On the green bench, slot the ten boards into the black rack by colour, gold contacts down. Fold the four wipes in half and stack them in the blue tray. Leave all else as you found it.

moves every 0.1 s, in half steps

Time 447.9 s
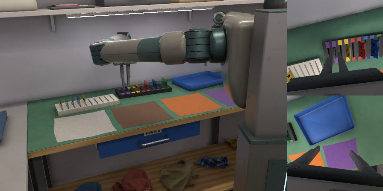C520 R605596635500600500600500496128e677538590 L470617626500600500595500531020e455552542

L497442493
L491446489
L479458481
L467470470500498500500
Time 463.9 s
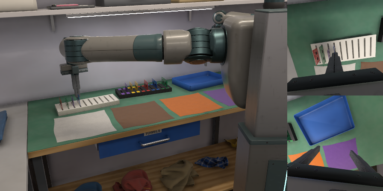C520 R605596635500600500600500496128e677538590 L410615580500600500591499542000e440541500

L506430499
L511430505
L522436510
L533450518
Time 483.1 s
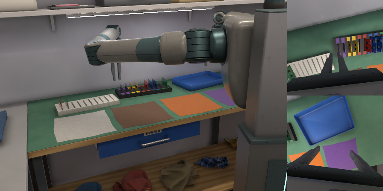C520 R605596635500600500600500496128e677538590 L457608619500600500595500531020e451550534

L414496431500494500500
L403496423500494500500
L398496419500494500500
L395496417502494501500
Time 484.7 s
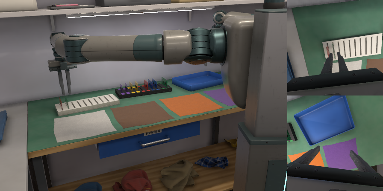C520 R605596635500600500600500496128e677538590 L398610574500600500591500542020e440541499

L496514492
hold
hold
hold
hold
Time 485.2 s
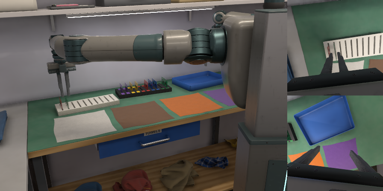C520 R605596635500600500600500496128e677538590 L397612574500600500591500542020e440541499

L501500498
L501504498
L501514498
L501522498
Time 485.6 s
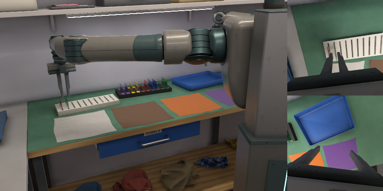C520 R605596635500600500600500496128e677538590 L397614574500600500591500542020e440541499

L501528498
L503528499
L504524498
L503516499
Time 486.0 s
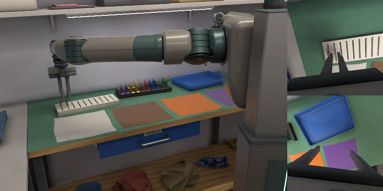C520 R605596635500600500600500496128e677538590 L397619574500600500591500542020e440542500

hold
hold
hold
L502498497500500500480
hold
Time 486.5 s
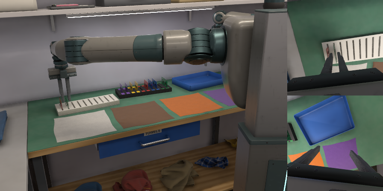C520 R605596635500600500600500496128e677538590 L397620574500600500591500542008e440542500

hold
hold
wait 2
L501492498
L501484498
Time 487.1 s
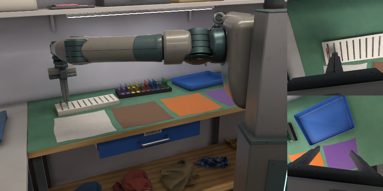C520 R605596635500600500600500496128e677538590 L397619574500600500591500542000e440542500

L501468498
L502454497
L504438498
L507428500
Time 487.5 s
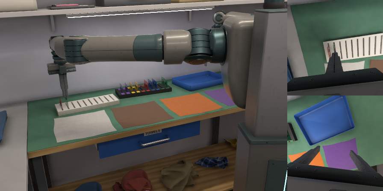C520 R605596635500600500600500496128e677538590 L397612574500600500591500542000e440541499

L515430506
L525436510
L539452517
L552464527
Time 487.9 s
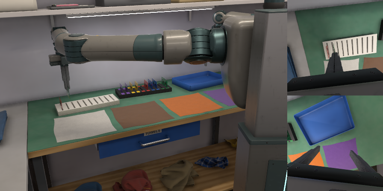C520 R605596635500600500600500496128e677538590 L401603576500600500591500542000e440540499

L571478535
L584488544
L600494552
L611496558500502500500
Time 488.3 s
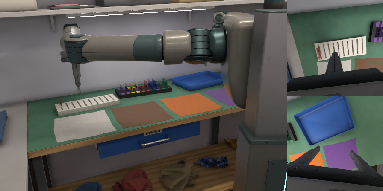C520 R605596635500600500600500496128e677538590 L415601584499600500591501542000e440541501

L620498562501504498500
L624498564501504498500
L624496564501504498500e511516561
L625496565501504498500e514514568
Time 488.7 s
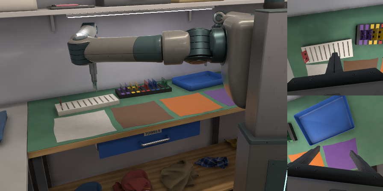C520 R605596635500600500600500496128e677538590 L432601593499600500592501540000e441544508

L625496565500506500500
L625496565
L624496564500506500500
L624496564
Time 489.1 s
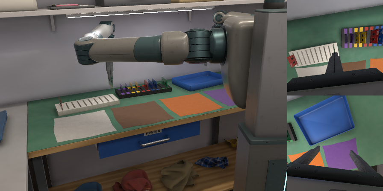C520 R605596635500600500600500496128e677538590 L454601606499600500593501537000e444546520

L624498564501504498500
L625498565499504497500
L625498565499506497500
L625496565e552514597
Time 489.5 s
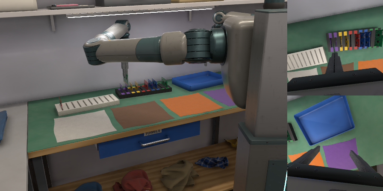C520 R605596635500600500600500496128e677538590 L474601617500600500594500535000e450550534

L624496564500504500500
L624496564502504501500
L624498564503506499500
L624498564
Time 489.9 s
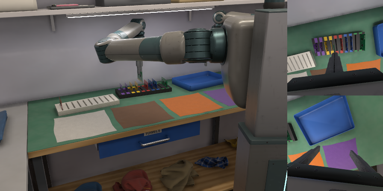C520 R605596635500600500600500496128e677538590 L494601628500600500595500532000e459552549

L618496562501504498500
L611496558
L599496550500502500500
L587498543
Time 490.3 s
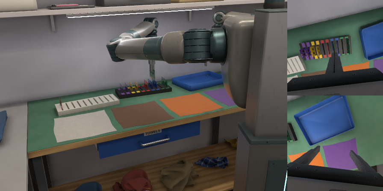C520 R605596635500600500600500496128e677538590 L511601637500600500595500531000e471553562

L569504534e552498548
L553514525e541502536
L536528515
L523540509
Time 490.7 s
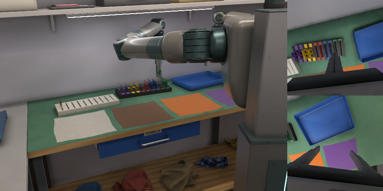C520 R605596635500600500600500496128e677538590 L519604642500600500595500531000e478553569

L512548504
L506550502
L503540499
L501528498
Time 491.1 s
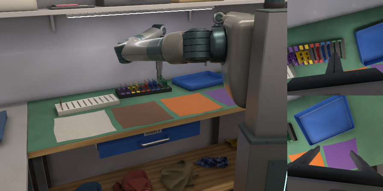C520 R605596635500600500600500496128e677538590 L520612642500600500595500531000e479557569

L502514497
hold
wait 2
L501498498
L502502497
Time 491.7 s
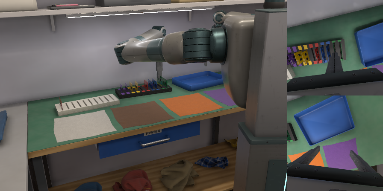C520 R605596635500600500600500496128e677538590 L520613642500600500595500531000e478558568

L504508498
L504510498
L504512498
L502512497
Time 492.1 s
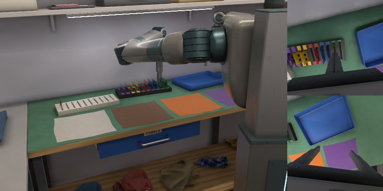C520 R605596635500600500600500496128e677538590 L520615642500600500595500531000e479559568

L502512497
L501512498
L501512498
L501512498
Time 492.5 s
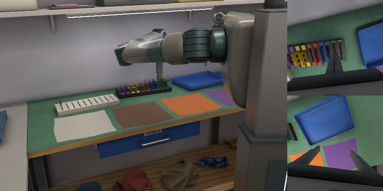C520 R605596635500600500600500496128e677538590 L520618642500600500595500531000e479560568

L501512498
L501512498
L502512497
L502512497
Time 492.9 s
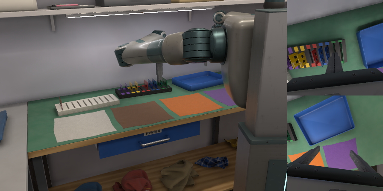C520 R605596635500600500600500496128e677538590 L520620642500600500595500531000e479561568

L502516497
L501498498
hold
hold
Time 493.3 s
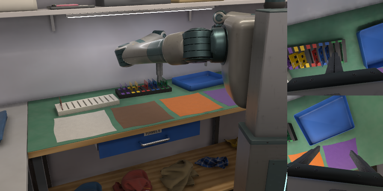C520 R605596635500600500600500496128e676538590 L520620642500600500595500531000e479562568

L502498497
hold
hold
L502498497500500500519
hold
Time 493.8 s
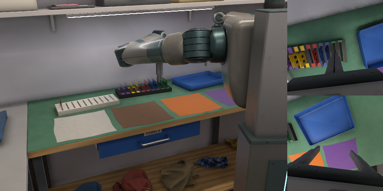C520 R605596635500600500600500496128e676538590 L520620642500600500595500531015e479562568

L502498497
hold
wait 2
L501490498
L501478498
